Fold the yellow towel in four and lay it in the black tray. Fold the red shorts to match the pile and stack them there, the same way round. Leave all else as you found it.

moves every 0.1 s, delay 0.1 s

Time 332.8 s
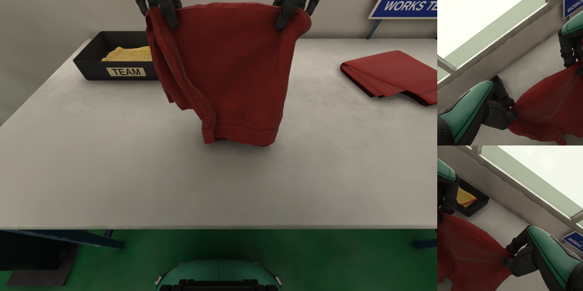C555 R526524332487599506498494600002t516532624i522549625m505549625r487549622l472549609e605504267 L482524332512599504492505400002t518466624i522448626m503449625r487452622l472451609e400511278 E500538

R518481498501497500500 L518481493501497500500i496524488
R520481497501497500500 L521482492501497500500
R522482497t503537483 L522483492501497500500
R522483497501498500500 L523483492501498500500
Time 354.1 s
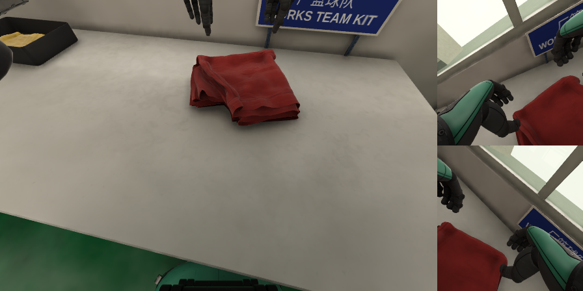C555 R538545387487599505489494599042t515518624i521575625m504575625r488576621l473578610e585516286 L494545382512599507501507400042t515482624i521425625m504425625r488425622l473422609e430517293 E500538

hold
R502498495t500497500i500503500m500504500r500503500l500503500 L498498495t500503500i500497500m500497500r500496500l500497500
R504496490t500492500i500509500m500509500r500509500l500508500 L495497491500501500500t500508500i500491500m500491500r500491500l501494500
R509494484t500486500i500514500m500514500r500514500l500510500 L490494485t500514500i500486500m500486500r500486500l501490500
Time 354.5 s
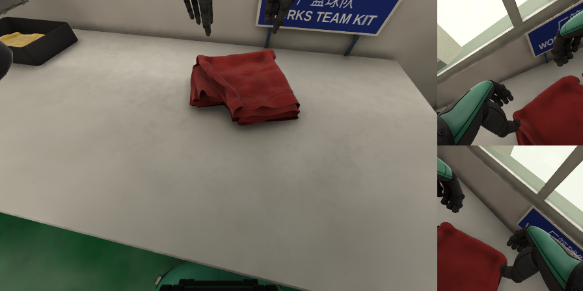C555 R538545386487599506489493599043t515518624i521575625m504575625r488576622l473578610e586516286 L493545381512599507500507400043t515482624i521425625m504424625r488424622l473422609e429517293 E500538

R512492479t500483500i500517500m500517500r500517500l500512498 L488493480501502500500t500517500i500483500m500483500r500483500l500488499
R515491475501500500500t500482500i500518500m500518500r500517500l500512496 L485491475501502500500t500518500i500482500m500482500r500485500l500487497e470496489
R515490471t500483499i500514500m500518500r500515500l500511495 L483491473500503500500t500517499i500483499m500482500r500482500l500488495e469495487
R516491469t500488499r500509500l500508496 L481491471500503500500t500512499l500490496
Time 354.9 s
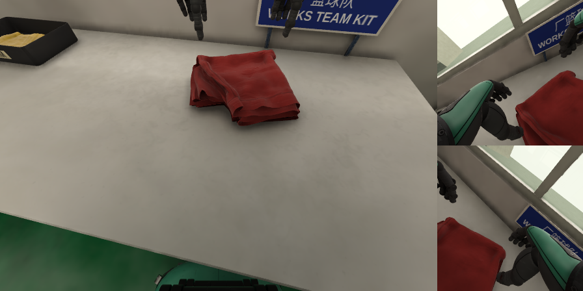C555 R542543379488599507489492599080t515500624i521595625m504594626r488595622l473592608e595516280 L489543374512599508498509400080t515500624i521405626m504406625r488405622l473408608e420517290 E500538

R516492469500500501500i500505499r500507500l500507497 L481493471500503500500l499493496
R515492471501500501500i500503499l499506497 L481492472l498493497
R515493470l499506497 L481493472500502500500l499496498
R515494469l499505497e522499475 L481494471501503500500
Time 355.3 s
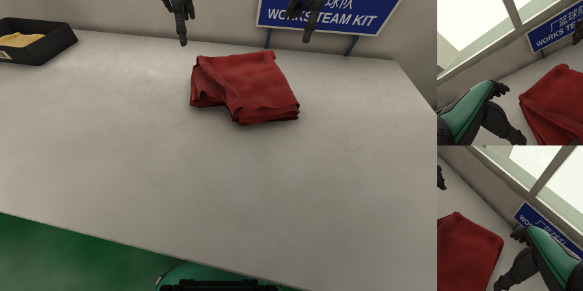C555 R549539366487599509489490599096t515488623i521605625m504606625r488606622l473599605e606516271 L481539363513599509495510401096t515512623i521394624m504394625r488393622l472397603e407516284 E500538

R514495469500499500500 L481495471501503500500
R514495470 L480496471500503500500
R514496470500500500500 L481496471500503500500e475500477
R513496470501500500500 L481496471500503500500
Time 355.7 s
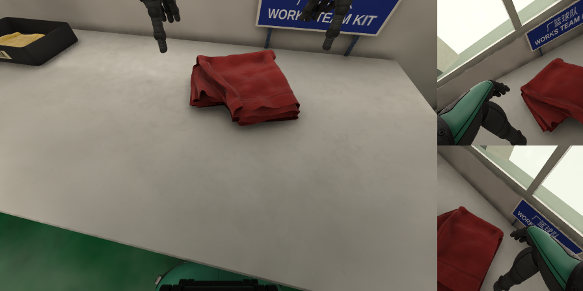C555 R554537354487599510489489599096t515488623i521606624m504606625r488607622l473601604e614516261 L473537351513599510491512401096t515512623i521394624m504394625r488393622l472396602e396518277 E500538

R512496469 L480496471500503499500
R513497469 L479497472500503499500
R512497469500500500500 L480498472500503500500
R512497469 L480497472500503500500
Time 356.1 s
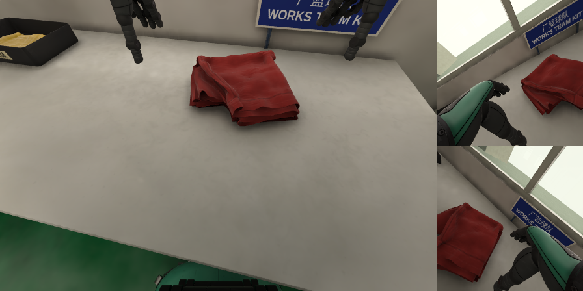C555 R559536342487599511489487599096t515488623i521606624m504606625r488607622l473601604e621519250 L465536340514598511487513402096t515512623i521394624m504394625r488393622l472396602e386519266 E500538

R512497469 L480498472500503500500
R511498472500500500500 L481498474500503500500
R508499476 L484499477500502500500
R506499482501500500500 L488499483500501500500
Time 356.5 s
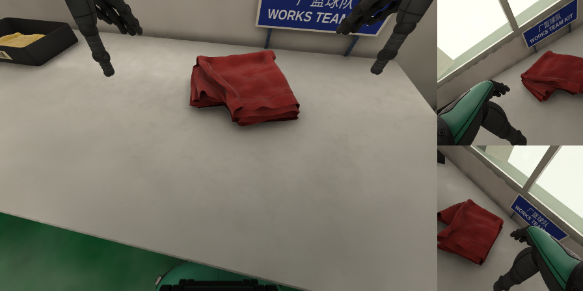C555 R564535329487598512489487599096t515488623i521606624m504606625r488607622l473601604e625523239 L457536328515598511483514402096t515512623i521394624m504394625r488393622l472396602e378522255 E500538

R504500487 L491500489500501500500
R503500493 L495499494
hold
hold
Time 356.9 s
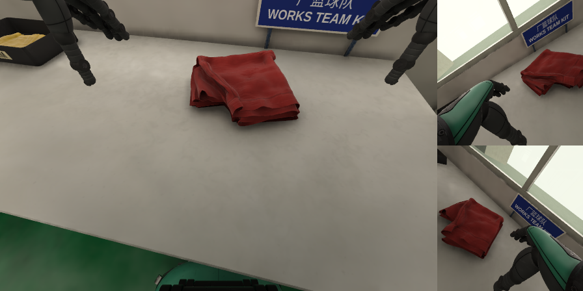C555 R566535324487598513489485598096t515488623i521606624m504606625r488607622l473601604e626524234 L453535323515598512482514403096t515512623i521394624m504394625r488393622l472396602e376523248 E500538

hold
hold
L500500500
hold
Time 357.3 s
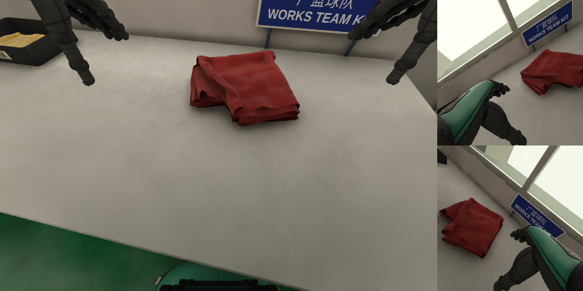C555 R566535324487598513489486598096t515488623i521606624m504606625r488607622l473601604e626524233 L453535323515598511482514403096t515512623i521394624m504394625r488393622l472396602e376523248 E500538

hold
hold
hold
hold
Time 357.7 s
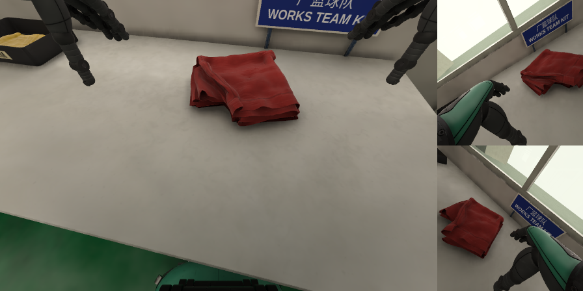C555 R566535324487598513489486598096t515488623i521606624m504606625r488607622l473601604e626524234 L453535323515598511482514403096t515512623i521394624m504394625r488393622l472396602e376523248 E500538

hold
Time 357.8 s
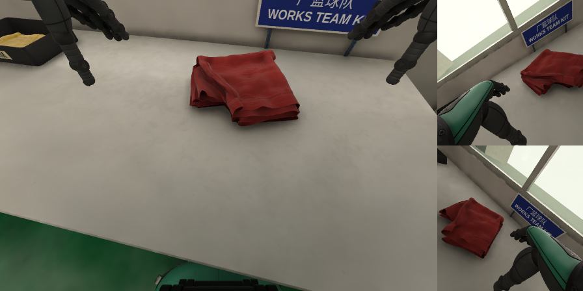C555 R566535324487598513489486598096t515488623i521606624m504606625r488607622l473601604e626524234 L453535323515598511482514403096t515512623i521394624m504394625r488393622l472396602e376523248 E500538

hold
hold
hold
hold
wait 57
done
